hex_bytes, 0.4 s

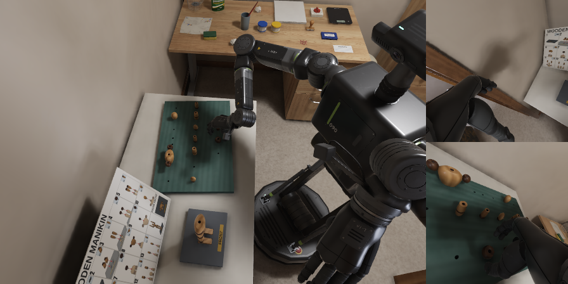R 11 985 689, -4 100 2, -83 -4 56, 57, tips 15 10 124, 24 82 125, 7 82 125, -10 40 66, -21 39 59. L 193 523 95, 0 100 0, 58 0 81, 96, tips 15 12 123, 21 -106 124, 4 -106 125, -13 -107 122, -28 -104 102. Base. Camera 1050, -1 83 55, 100 1 0

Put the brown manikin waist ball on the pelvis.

7F17F28A57FE7E281B9C47FF89880080076B801800772801800800800800800800800800800800800800000800800800800800800800800800800800800800800800800800800
